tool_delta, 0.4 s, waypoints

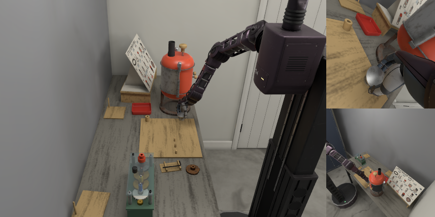R 135 914 1428, 0 100 0, -52 0 85, 47, tips 13 6 105, 20 66 105, 5 64 105, -8 34 48, -18 34 43. Base. Camera 983, 1 52 85, 100 -3 0

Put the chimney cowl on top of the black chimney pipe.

R501500487500499498485t501519498i499489498m500491497r499501499l500501499 B500500500
